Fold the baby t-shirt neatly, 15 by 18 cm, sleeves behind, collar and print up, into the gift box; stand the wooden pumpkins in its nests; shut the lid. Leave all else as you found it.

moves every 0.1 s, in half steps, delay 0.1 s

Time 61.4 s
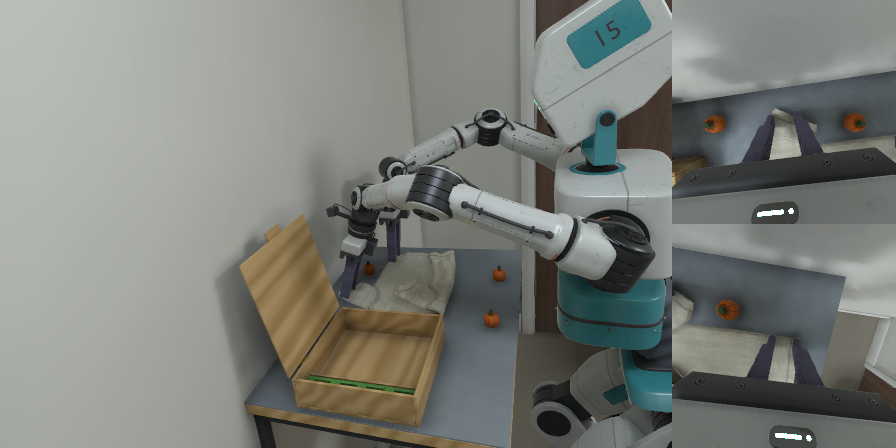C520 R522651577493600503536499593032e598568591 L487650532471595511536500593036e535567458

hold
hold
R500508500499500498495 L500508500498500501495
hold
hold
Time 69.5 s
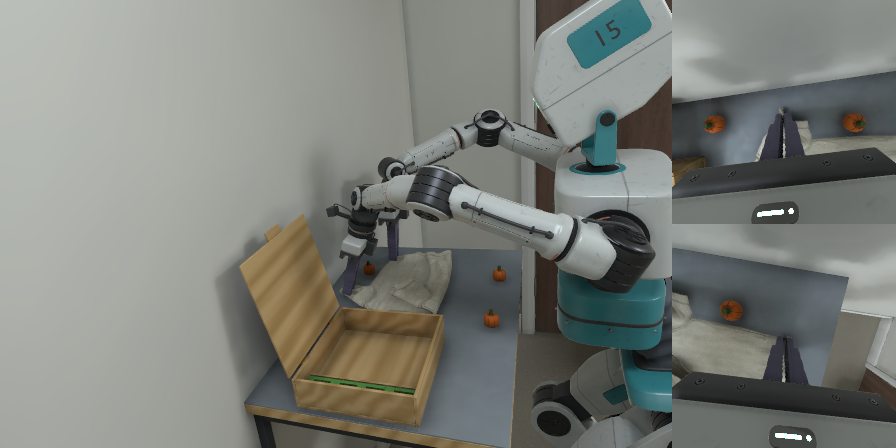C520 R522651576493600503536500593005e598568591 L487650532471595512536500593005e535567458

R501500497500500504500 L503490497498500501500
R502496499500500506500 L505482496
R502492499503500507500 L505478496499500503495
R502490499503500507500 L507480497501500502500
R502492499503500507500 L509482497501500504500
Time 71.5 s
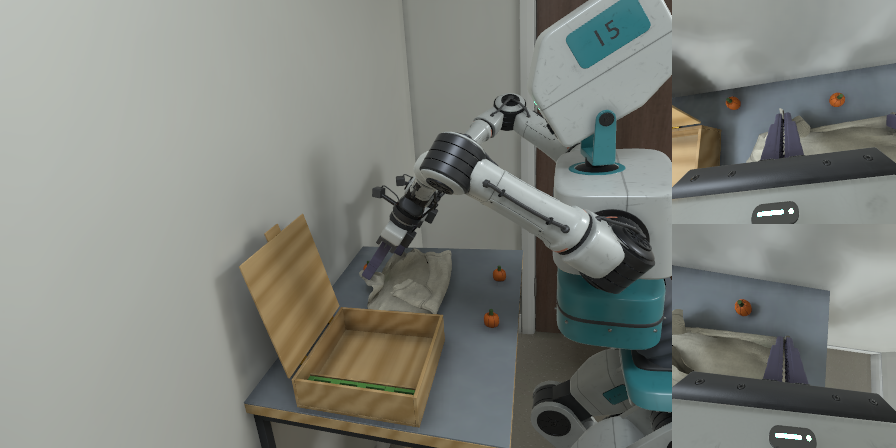C520 R525646574453586518536500593005e615560601 L501637526445581521536500593004e541551444

R506498498505500513500 L522498492502500510500
R506498498505500513500 L522498490502498512500
R506498498505500513500 L520500490504500511500
R504500499507500512500 L518500491503500509500
R504500499507500512500 L516500492503500509500
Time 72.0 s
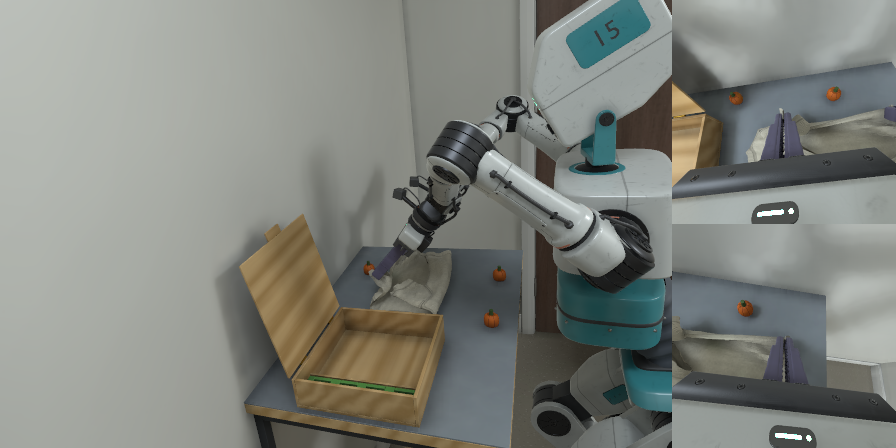C520 R527645573442578522536500593005e618562604 L507636523437574524536501593004e544547444

R506502498504500511500 L516502492503500509500
R506500498504500511500 L516502492503500509500
R504500499504500511500 L514504493503500509500
R504500499504500511500 L515506494503500509500e509496518
R504502499504502511500 L515508494503500509500
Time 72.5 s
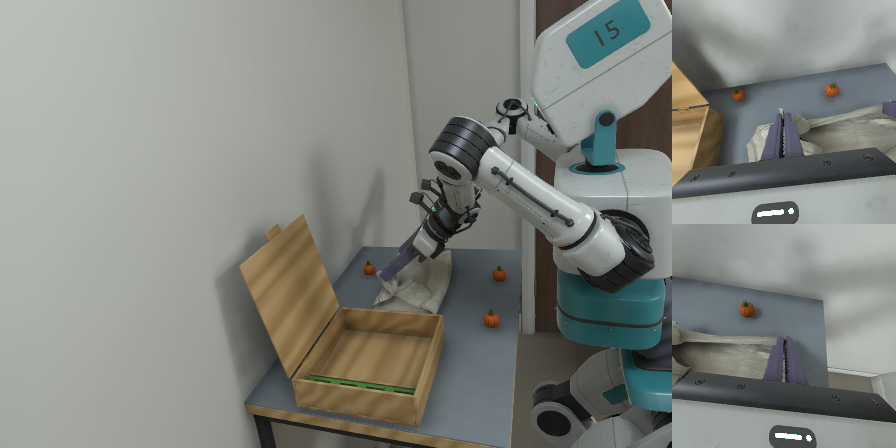C520 R528645572434570525536500593005e618564606 L511637521431567526536500593004e545546445

R506502498504500511500 L514508493503500509500
R504500499504500511500 L512512493503498509500
R504500499503500509500 L513514495502500510500
R504502499503500509500 L512516493502500510500
R504502499503500509500 L512516493503500509500
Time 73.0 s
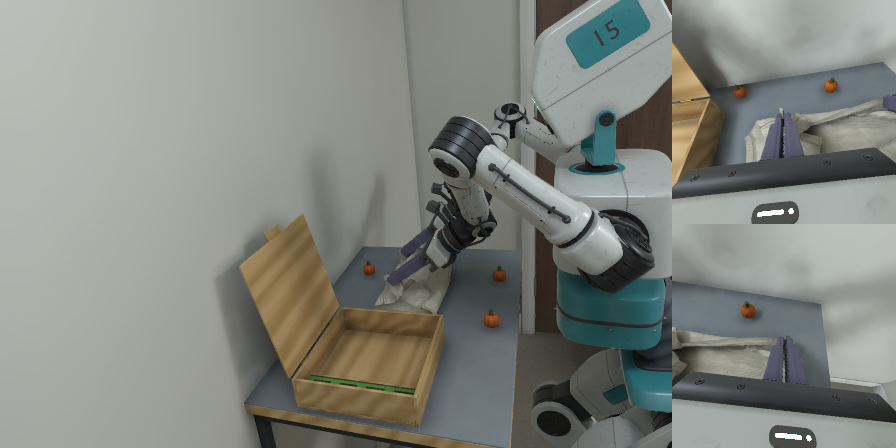C520 R529645572427562528536500593005e618568607 L515640520424559528536501593004e546546451

R503504497503500509500 L511516496503500507500
R504502499503500509500 L509514497503500507500e490522519
L506510498
hold
hold
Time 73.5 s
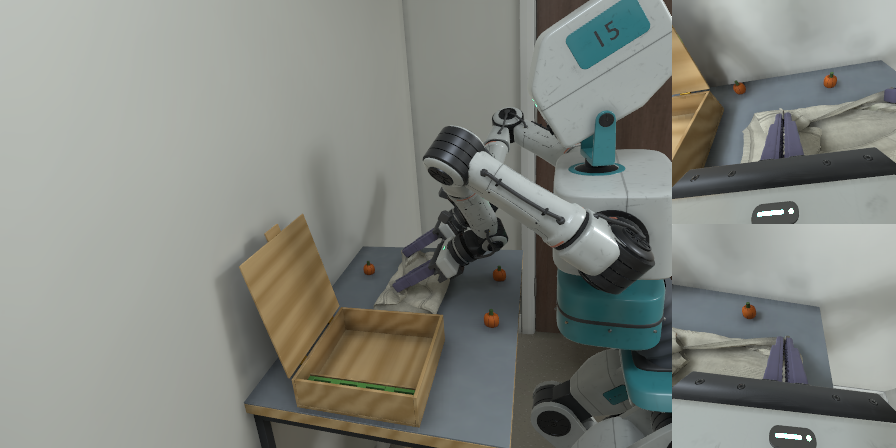C520 R530646571422556529535501594005e617571608 L517644519421554530536501593004e544551456

hold
hold
R500500500502502499506 L499498498502500499510
R500500500502502499515 L500498500502500499516
hold
R501498502 L502500499
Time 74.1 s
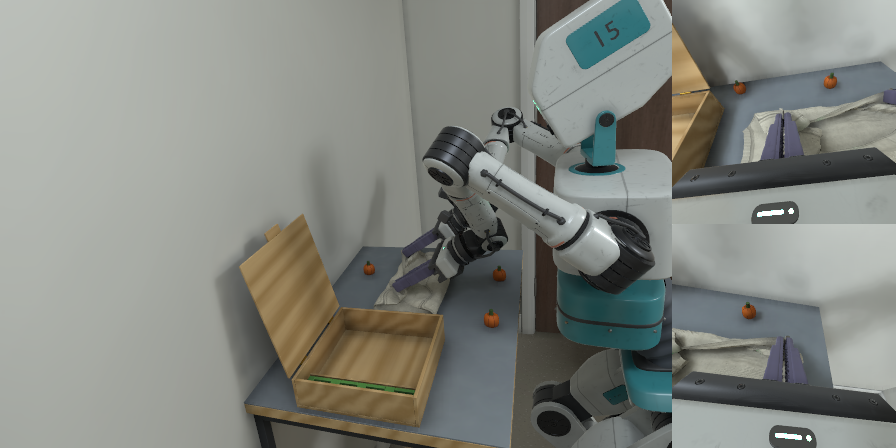C520 R530646571423556530536500593005e616571607 L517643518421554530536500593004e544551456

hold
hold
hold
R500500500500500500505 L500500500500500500505
R501500497 L500498500
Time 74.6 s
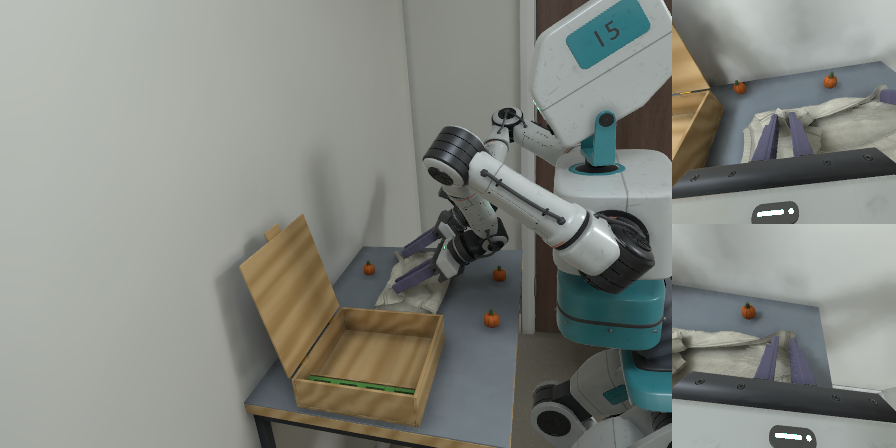C520 R530645571423556530536500593025e616571607 L518643518421554530536500593025e544551456

R501498497500500500503 L500496500500500500503
R504494499499500498500 L504494499499500498500
R506488500499500496500 L506490498499500496500
R508482499498500494500 L510482498498500494500
R507478497497500491503 L511478496497500491504
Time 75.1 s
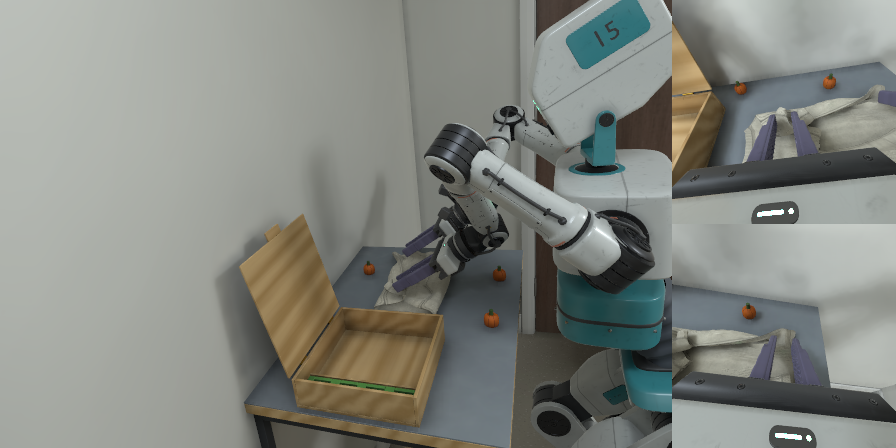C520 R531644571424558530536500593028e617570607 L518641518422555530536500593028e545550454

R509476495496500489500 L511476496496500489500
R509476497495500487500 L511476496495500487500e513476465
R508480499494500485500 L507478497495500487500e512478468
R506484500494500485500 L504482499495500487500e506486470
R500490500494500485500 L500488500494500485500e503492473
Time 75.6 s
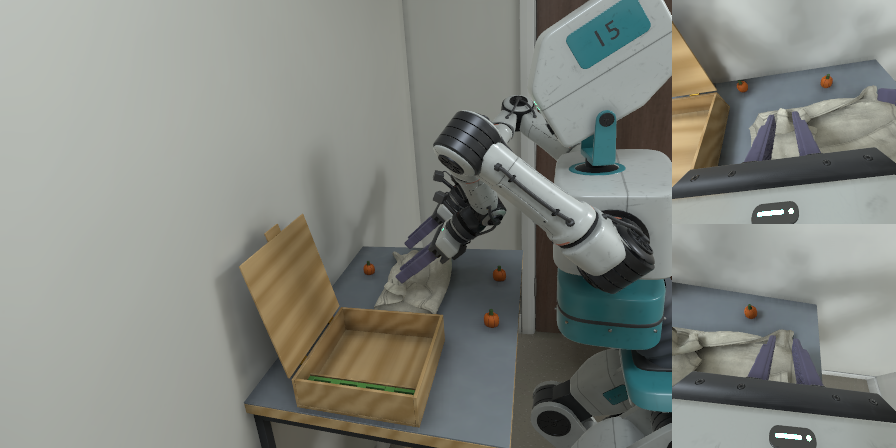C520 R534638570432568527536499593031e622563607 L521635517429565527536500593032e547544445

R496492501494500485500 L494492502494500485500
R490494502494500485500 L489494506494500483500
R489494504493500481500 L484494508493502481497
R485496506492500479500 L479494508493502481500
R483496506492500479497 L476494509493500481500
